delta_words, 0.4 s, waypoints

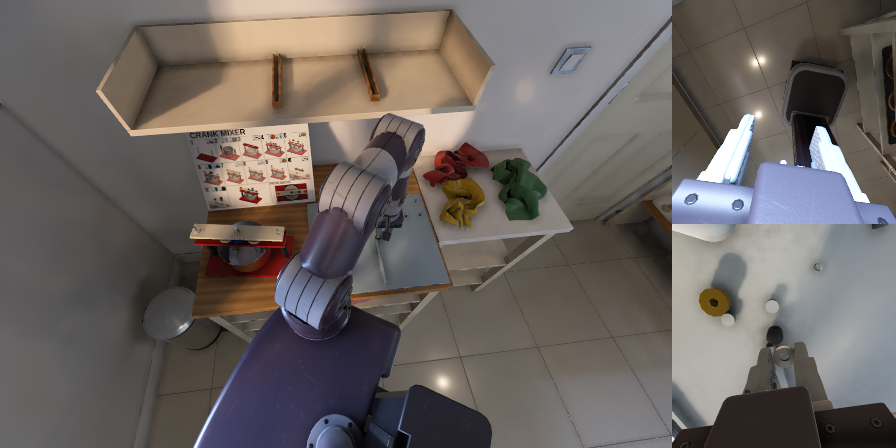R 162 836 483, 1 100 0, 100 -1 1, 23. L -394 604 -171, 0 100 0, 40 0 92, 60. Base. Head -67 58. Camera 897, 0 85 53, 100 0 0

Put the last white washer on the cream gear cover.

R left 134 up 68 near 25 ccw 11 close 23 L right 0 tipaway 0 B500500500 E501500
